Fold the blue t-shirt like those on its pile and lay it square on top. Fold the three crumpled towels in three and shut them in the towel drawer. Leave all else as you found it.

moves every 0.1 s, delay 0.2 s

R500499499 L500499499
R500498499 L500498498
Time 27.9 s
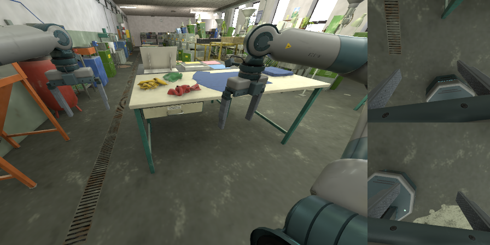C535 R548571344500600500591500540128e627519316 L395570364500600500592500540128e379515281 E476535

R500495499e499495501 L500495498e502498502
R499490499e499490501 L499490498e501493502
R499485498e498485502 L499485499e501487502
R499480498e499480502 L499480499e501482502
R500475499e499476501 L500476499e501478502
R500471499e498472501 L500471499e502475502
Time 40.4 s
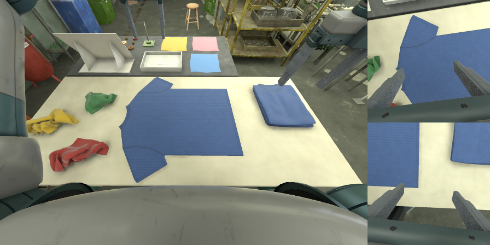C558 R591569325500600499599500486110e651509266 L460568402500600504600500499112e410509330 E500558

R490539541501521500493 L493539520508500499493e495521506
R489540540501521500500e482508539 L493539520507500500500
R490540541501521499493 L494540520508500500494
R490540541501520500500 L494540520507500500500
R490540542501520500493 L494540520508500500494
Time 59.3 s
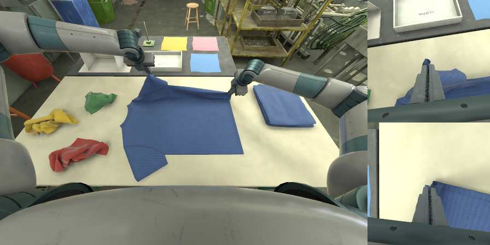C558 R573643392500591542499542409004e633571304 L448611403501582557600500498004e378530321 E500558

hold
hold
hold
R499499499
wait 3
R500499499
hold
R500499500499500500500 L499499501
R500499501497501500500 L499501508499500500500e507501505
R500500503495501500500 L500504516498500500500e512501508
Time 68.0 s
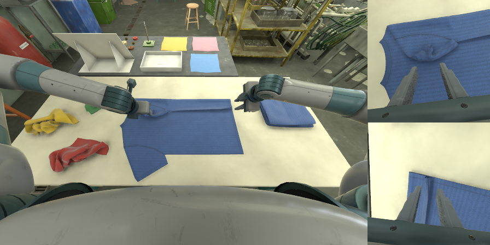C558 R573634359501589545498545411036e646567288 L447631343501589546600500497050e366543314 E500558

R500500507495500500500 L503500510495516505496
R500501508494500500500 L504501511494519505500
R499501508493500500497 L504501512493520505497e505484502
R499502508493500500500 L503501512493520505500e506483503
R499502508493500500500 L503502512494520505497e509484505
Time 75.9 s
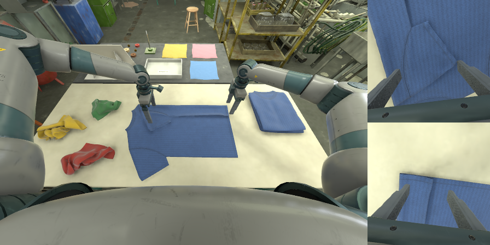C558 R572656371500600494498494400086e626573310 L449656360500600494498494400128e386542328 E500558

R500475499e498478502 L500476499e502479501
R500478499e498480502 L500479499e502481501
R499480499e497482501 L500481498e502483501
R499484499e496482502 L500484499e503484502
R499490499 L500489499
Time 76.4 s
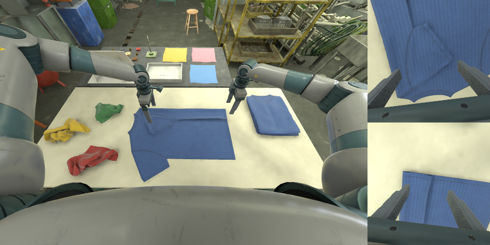C558 R572655371500600494498494400086e626572310 L449655360500600494498494400128e386542328 E500558

hold
hold
L499499499
hold
hold
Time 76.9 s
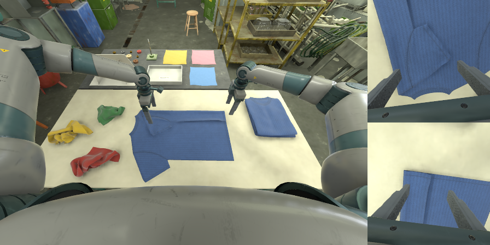C558 R572658371500600494498494400086e626573310 L449657360500600494498494400128e387543328 E500558

hold
R500500490501500500497 L499500488501500500494
R500504481501500500490 L498503476501500500482e490507495
R499508468 L497506460502500500500
R498510460502500500494 L497509449502500500488e479514488
R499513454 L496511443
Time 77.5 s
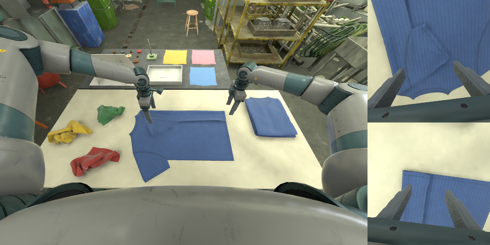C558 R572658368500600495498495400076e627573308 L448658357500600494498494400110e385544327 E500558

R499515453502500500493 L496513442501500500487
R499515454 L497513443501500500500e482524487
R499517454501500500494 L497515442502499500489e481531485
R499517454501500500500 L497517442
R499517454502500500493 L496517443502500500487
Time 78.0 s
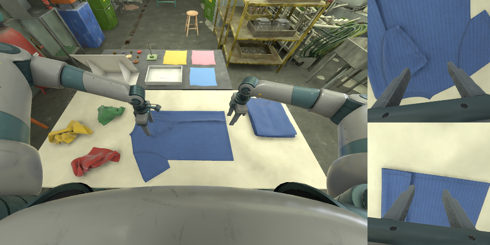C558 R572665351500600498498498400063e635576300 L447663335500600497498497400085e377550322 E500558

R500517454 L497518444
R500518454501500500496 L497518443501500500492
R500519455501500500500 L498520444
R499519456501500500495 L498521444501500500492e491544482
R500520456 L498523445e492548479
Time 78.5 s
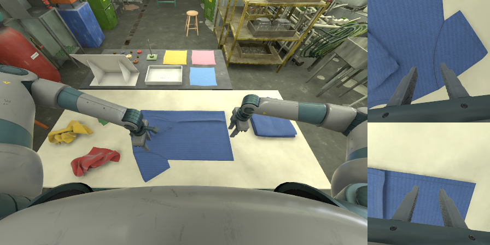C558 R572672332500600500498500400045e641580290 L446670312500600500498500400053e371563317 E500558

R500521455500500500496 L497524445500500500493e494546479
R500522455 L498525446e498545479
R500523457 L498526447500500500496e495547473
R501520464 L499523455e495542473
R500516473 L499519466
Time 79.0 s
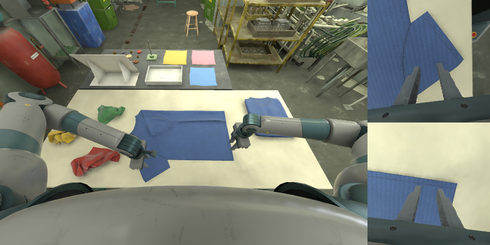C558 R572681314501600501498501400036e645585282 L444680289500600500498500400038e369582309 E500558

R500515484 L499517481
R500516492499500500497 L499517491
R500516498 L500516497
R500514499 L500514498
R499509499 L500510499
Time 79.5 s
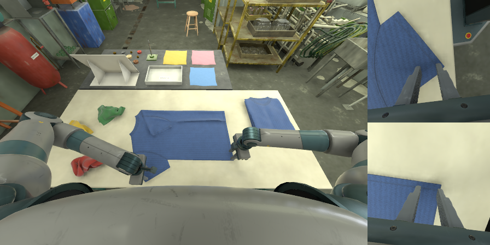C558 R572689304500600501498501400036e645589278 L444689276499600501498501400034e368596301 E500558

R499506499 L500506499
L500503499
hold
hold
R500501501 L499502501
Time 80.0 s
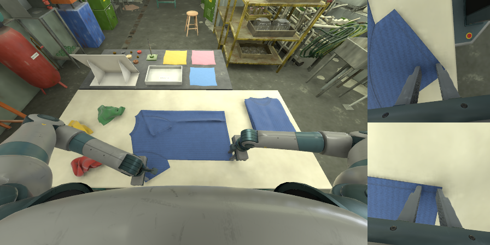C558 R572693304501600500498500400033e644591278 L444693276500600500498500400034e368598300 E500558

R500501502500500501496 L500502503500500500496
R500501504 L500502504
R500501504500500500490 L500502505500500500493
R500501505 L499501505
R500501505500500500494 L499501506501500500493
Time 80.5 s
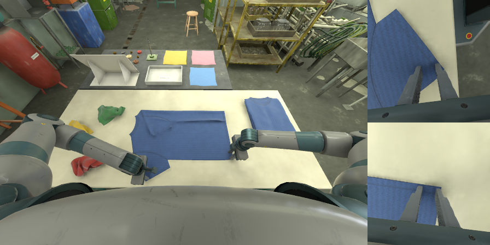C558 R572693305500600500498500400022e644591278 L444693277500600500498500400023e368597301 E500558

R500501505 L499502506
R500501505500500500494 L499502505501500500494
R500501505 L499501505
R501501505500500500497 L499501505500500500497
hold
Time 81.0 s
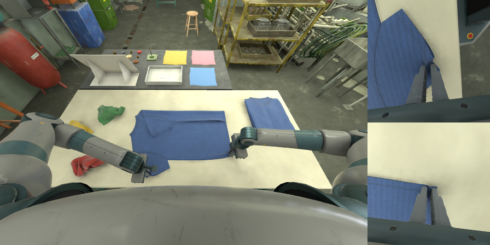C558 R571693307500600500498500400010e644591279 L444693279500600500498500400010e368596301 E500558

R500501501500500500504 L500502502500500500504
hold
R500501499500500500495 L500502500501499500495
hold
hold
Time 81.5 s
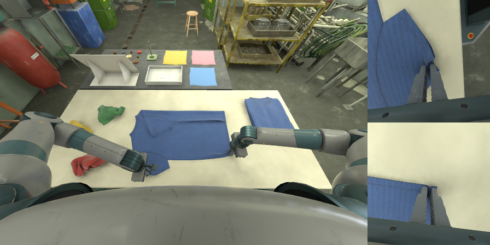C558 R572693308500600500498500400009e643591280 L444693280500600500498500400008e368595302 E500558

L499502500500500500500
hold
L499502500500500500490
hold
hold
hold
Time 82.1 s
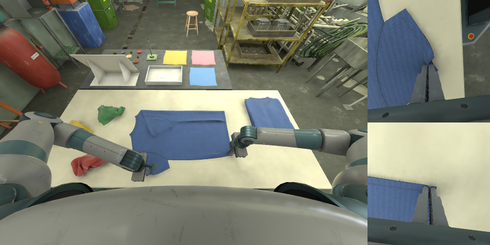C558 R572693308500600500498500400004e643591280 L444693280500600500499500400002e368595301 E500558

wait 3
R500497500499500500500 L499493503
R500493501498500500500 L499484507499500501500
R500489503496500500500 L499475512497500500500
R500487505495500500500 L500469516496500500500e498470516
R500487507493500500500e496490515 L500466521496500500500
R500487508493500500500 L500465524496500500500
R500487509492500500500 L499466528495500500500
